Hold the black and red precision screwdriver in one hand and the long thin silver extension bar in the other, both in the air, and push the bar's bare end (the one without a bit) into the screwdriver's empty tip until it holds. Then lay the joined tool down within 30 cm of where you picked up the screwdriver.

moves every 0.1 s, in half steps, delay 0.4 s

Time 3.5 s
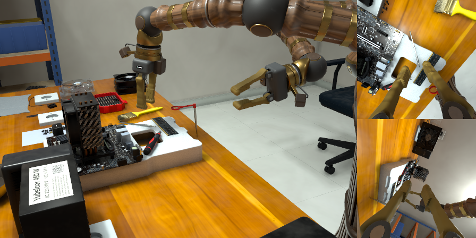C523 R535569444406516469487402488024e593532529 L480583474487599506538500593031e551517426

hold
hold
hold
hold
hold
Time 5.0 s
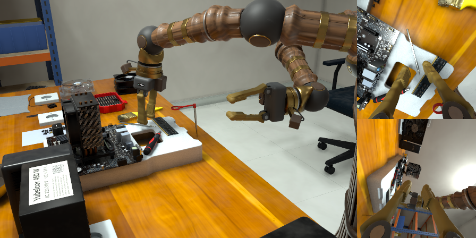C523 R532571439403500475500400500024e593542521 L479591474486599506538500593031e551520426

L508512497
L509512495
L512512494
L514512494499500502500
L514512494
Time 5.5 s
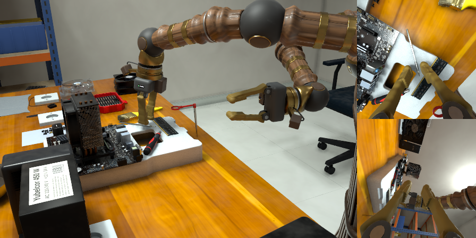C523 R532571439403500475500400500024e593542521 L479593474486599506537500593020e551521426

L514512494
L512512493
L512512493
L512496493
R502500501
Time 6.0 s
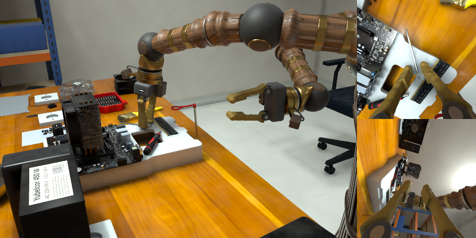C523 R532571439403500475500400500024e593542521 L479596474485599506537500593020e551523427

hold
hold
hold
hold
L514500494
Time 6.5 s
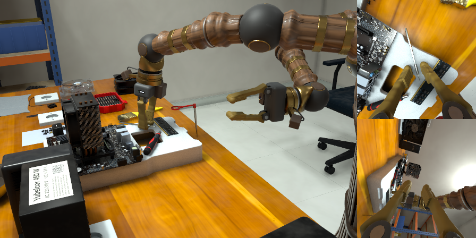C523 R532571439403500475500400500024e593542521 L479596474485599506537500593020e551523427

L514502494
hold
hold
L514502494500500500490
L514502494500500500490
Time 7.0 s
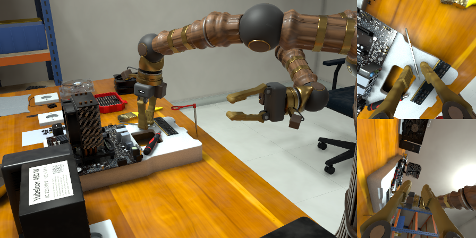C523 R532571439403500475500400500024e593542521 L479596474485599506537500593019e551523427

L512502493500500500492
L512500493499500502491
hold
hold
hold
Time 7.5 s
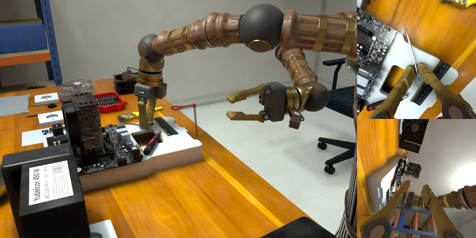C523 R532571439403500475500400500024e593542521 L479596474485599506537500593007e550523427

hold
L512476494
L512456493500498500500
L512440494500492500500
L514438494500484500500
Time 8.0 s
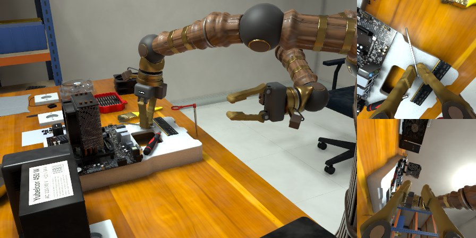C523 R532571439403500475500400500024e593542521 L479596474485599506537500593005e550523426

L517446493500470500500
R503498499 L518450491500458500500
L521448488500444500500
L525444485499434502500
L532442480498426499500
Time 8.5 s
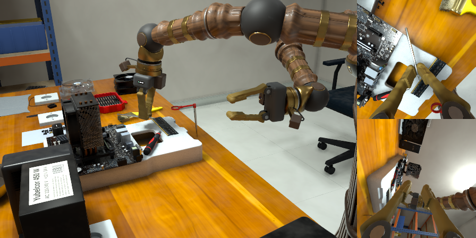C523 R532571439403500475500400500024e593542521 L479588474485599505530500595005e551518427

L539442475498420499500
L546450469500416500500e508484506
L555458464500416500500e506478496
L560470458500414500500e507478490
L561476456500414500500e508478493
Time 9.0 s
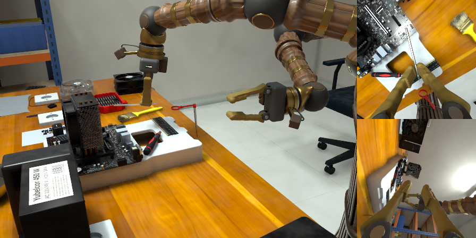C523 R532571439403500475501400500024e593542521 L481577472484599498488500599005e554510427

L563484457500414500500e507482495
L564490455498414499500
L564494455498414499500
L564498455501412498500
L563498457500412500500
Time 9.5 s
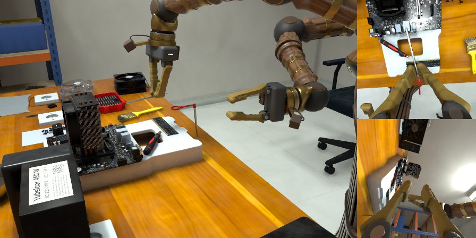C523 R532571439403500475500400500024e593542521 L491571466487599491437499578005e557498420

L563498457500414500500e504492495
L562498459500416500500
R499498497 L562498459501420498500
R485498495 L556498463501426498500
R469496491 L550498466501436498500
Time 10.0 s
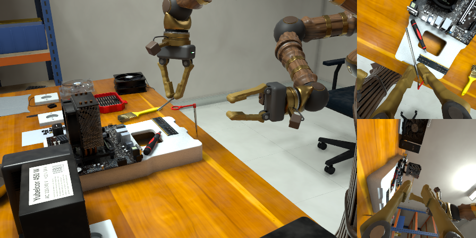C523 R532571439403500475501400500024e593542521 L502571458494599485405499532005e561490416

R453496486 L543498472500448500500
R447496485 L540500473498460499500
R450496484 L542498474e495504496
R457496488 L542498474
R470496492 L533498478
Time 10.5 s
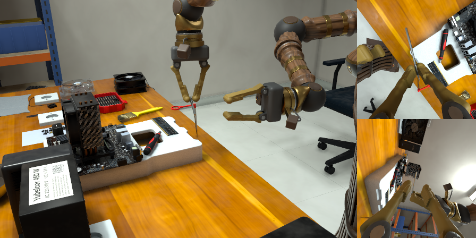C523 R528571438403500475500400500024e593542519 L512571451502599485401500485005e566483411

L520498485500498500500
L510498494
hold
hold
hold
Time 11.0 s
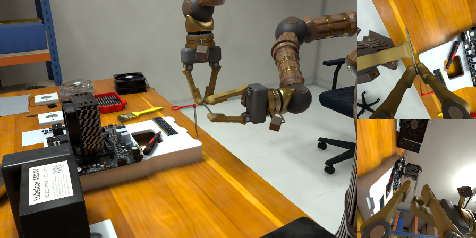C523 R520570436403499475501400500024e593542516 L518571447504599485403500475005e568480408

R503498499500500500476
hold
hold
hold
hold
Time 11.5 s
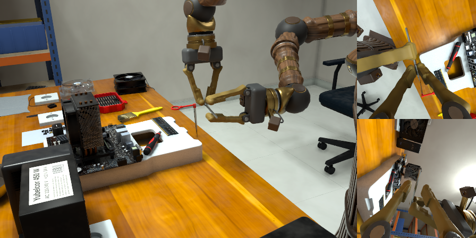C523 R519570436403500475500400500024e593542516 L518571447504599485403500474005e568480407

hold
hold
hold
L504500497500500500527
hold
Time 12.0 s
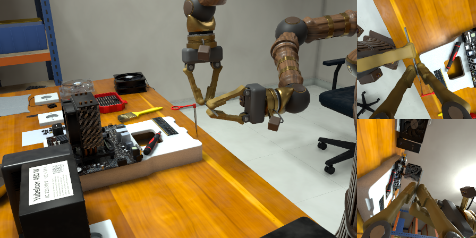C523 R519571436403500475500400500002e593542516 L518571447504599485403500474005e568480407

hold
hold
hold
hold
L499488497
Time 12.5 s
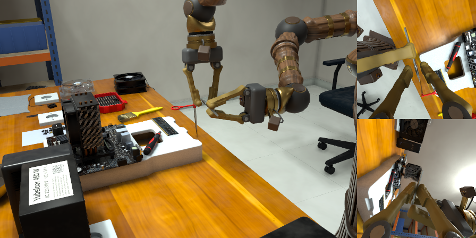C523 R519570436403500475500400500002e593541516 L518571447504599485403500474033e568480407

L491472496
L470462492502506501500
L445464489506516501500
L417476488509530500500
L392488494512540499500
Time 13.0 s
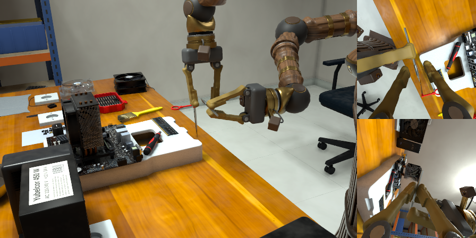C523 R519570436403500475500400500002e593541516 L518570447504599485403500474033e569480407

L378508499513548500500e421616535
L380534504515552501500
L400562505515550501500
L430586502514548503500
L462596501513540502500
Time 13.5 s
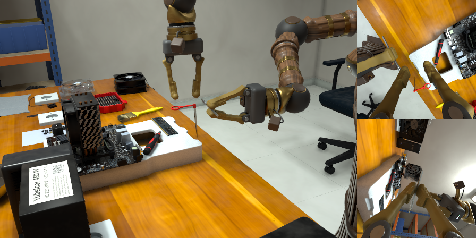C523 R519570436403500475500400500002e593541516 L502566446502599490400502492033e563487407

L485594499510530503500
L498584499
L503570499
L505552498
hold
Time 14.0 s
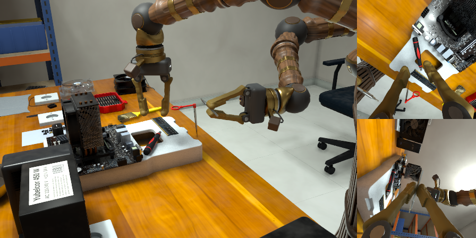C523 R519570436403500475500400500002e593541516 L487580447501600499402501522033e553503409

hold
hold
hold
hold
hold
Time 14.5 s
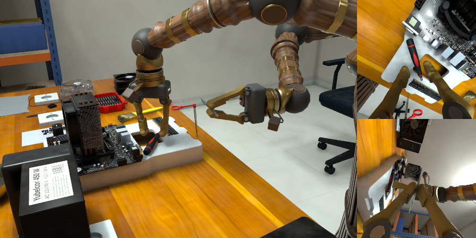C523 R519570436403500475500400500002e593541516 L487590447501600500403501525033e552508410

hold
L505498498
hold
hold
hold
hold
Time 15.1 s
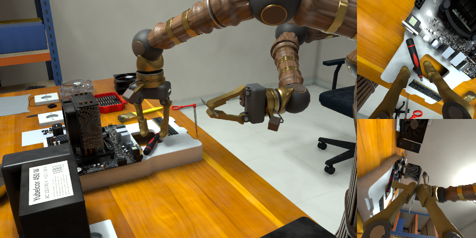C523 R519570436403500475500400500002e593542516 L487590447500600500403500525033e552508410

L505510498
L504522500
L504530502
L504528500
L505518498
hold
L506502496
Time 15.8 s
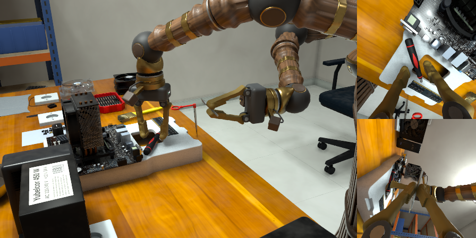C523 R519570436403500475500400500002e593542516 L487593448501600500403501525033e551510410

hold
L506498496499498502500
hold
hold
hold
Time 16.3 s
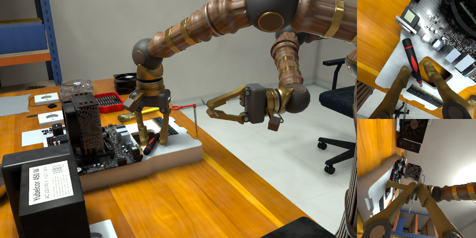C523 R519570436403500475500400500002e593541516 L486596448500600500403500525033e551511411

L505498498500500500467
hold
hold
L506498496
L506494496
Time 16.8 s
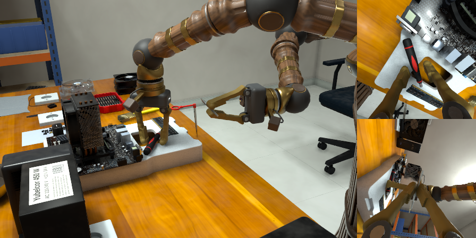C523 R519570436403500475500400500002e593542516 L486596448500600500403500525030e551511411

L506476496
L506452496e497520516
L509424495
L511402492499496502500
L524392478499486502500
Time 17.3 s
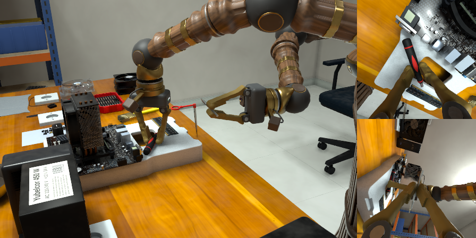C523 R519570436403500475500400500002e593542516 L486595448500600500403500525014e551511411

L538392463499476502500
L559416438500468500500
L579444416500464500500e532446429
L592472402499462497500e538452416
L600488395499462497500e541462411
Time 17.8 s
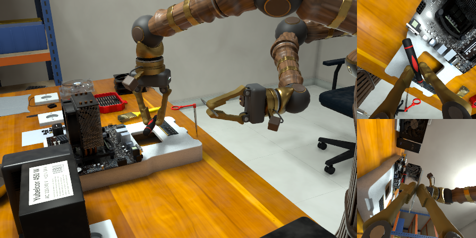C523 R519570436403500475500400500002e593542516 L488579446499600500402499520014e555501406

L603496392499462497500
L603498392499462497500
L602500396498462499500
L597500400498466499500e551482431
L591500409498476499500
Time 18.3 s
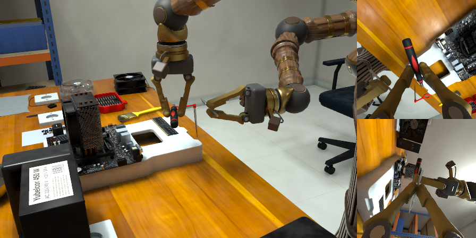C523 R519570436403500475500400500002e593542516 L504572429499600501400499496014e566487387

L583500420
L570500447
L554498475
L533498505
L515498520
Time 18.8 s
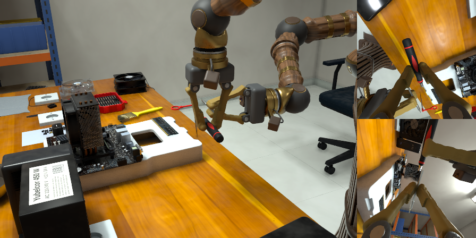C523 R519570436403500475500400500002e593542516 L521572411499600501403499477014e580481370

L505498522
L501498516
L503498508
hold
hold
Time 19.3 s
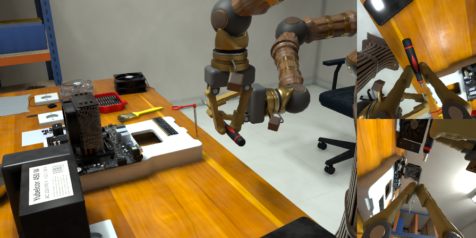C523 R519570436403500475500400500002e593542516 L527572411500600500403499476014e583479369

hold
hold
hold
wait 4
L504498495
Le472516511
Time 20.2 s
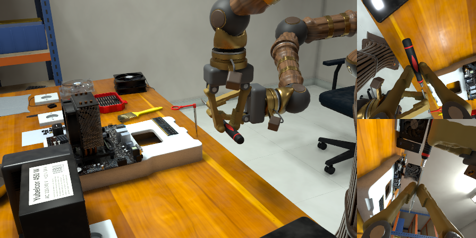C523 R519570436403500475500400500002e593542516 L527572412500600500403500476014e583479370

hold
hold
hold
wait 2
L504494500
L506492501
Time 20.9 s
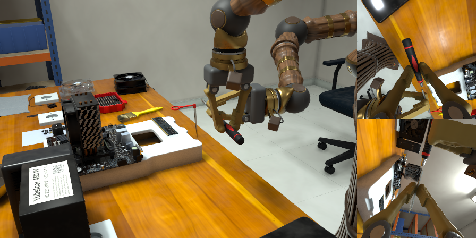C523 R519570436403500475500400500002e593542516 L527572412500600500403500476014e583479369

L505492503
L505494504
L502496505
L500496509
L501498512
L501498512
L501498512
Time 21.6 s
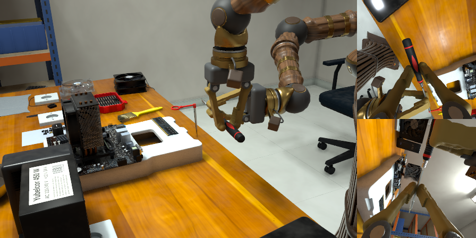C523 R519570436403500475500400500002e593542516 L527571413500600500403500476014e583479369

L499496511
L499496511
L499498511
L501498512
L501498512
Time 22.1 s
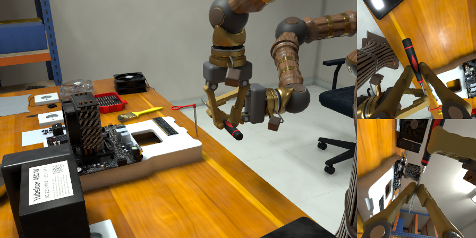C523 R519570436403500475500400500002e593542516 L527571415500600500403500476014e582479371

R504498502500500500500 L504498500
hold
hold
R504498497
hold
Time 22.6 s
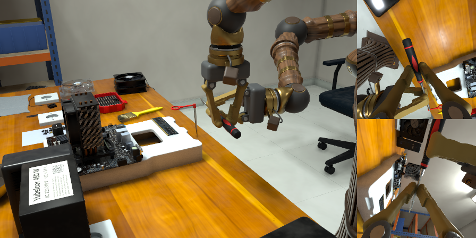C523 R519571437403500475500400500002e593542517 L526571417500600499403500476014e581478373

hold
hold
L501496503
L501496507
L498496513
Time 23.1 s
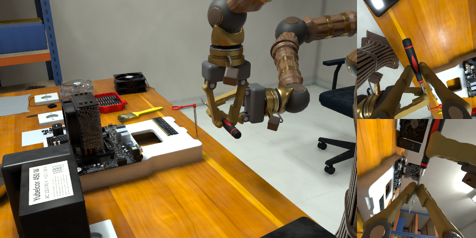C523 R519571437403500475500400500002e593542517 L527572417500600500403500476014e581478373

L499496515
L499496515502500501500
L499496515
hold
hold
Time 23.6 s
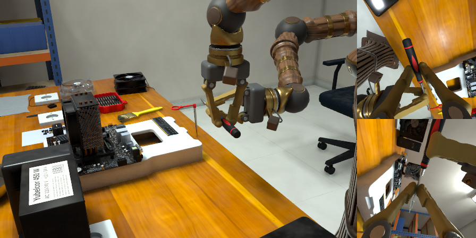C523 R519571438403500476500400500002e593542517 L526571418500600499403500476014e581478374

L503496504
L504496497
L506496492
L505496489
L505498489
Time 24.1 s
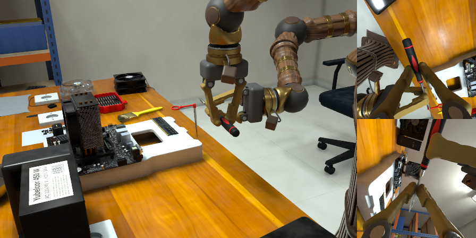C523 R519571438403500477500400500002e593542517 L526571419500600499403500475014e580478375

L504498491
L503498493
hold
L503496495
hold
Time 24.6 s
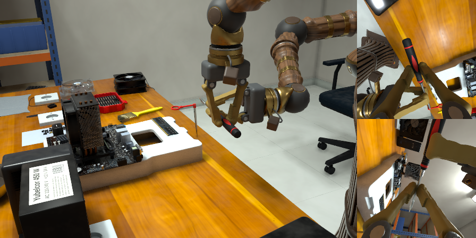C523 R519571437403500476500400500002e593542516 L527571417500600500403500476014e581478373

hold
R504498502500500500520
hold
hold
R503498499
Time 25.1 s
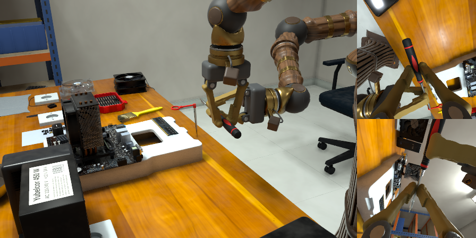C523 R519570436403500475500400500002e593542516 L527571417500600500403500476014e581478373

R507498499
R530498506
R560498514
R588498520
R603498526 L503498499
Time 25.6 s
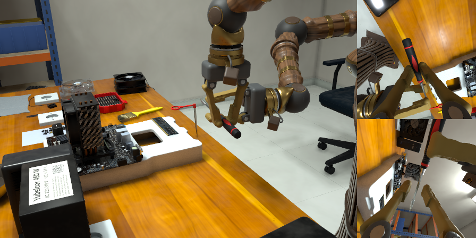C523 R519571437403500475500400500026e593542516 L526571417500600500403500476014e581478373

R604498524 L493498497500510500500
R598498523 L481498493500524500500
R583498521 L467498491500540500500e452542508
R568498515 L454500489500552500500e444550506
R546498511 L443500485500566500500
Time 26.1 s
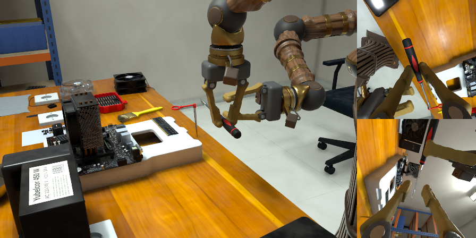C523 R534571440403500475500400500026e593541522 L526571417500600500403500476014e581478373

L432500485502576501500
L426502482502582501500
L425506481502586501500
L425514481500588500500e430568535
L428522483500588500500
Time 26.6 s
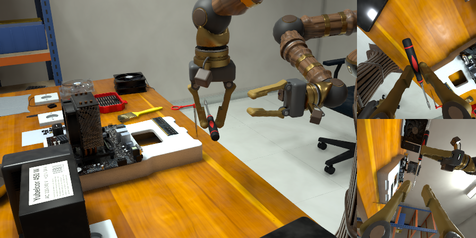C523 R546570443403500475500400500026e593541524 L517571415500600500401500511014e575485371

L435534484500588500500
L443542485502584501500
L457546488502576501500
L469548490501566503500
L479550492501554503500
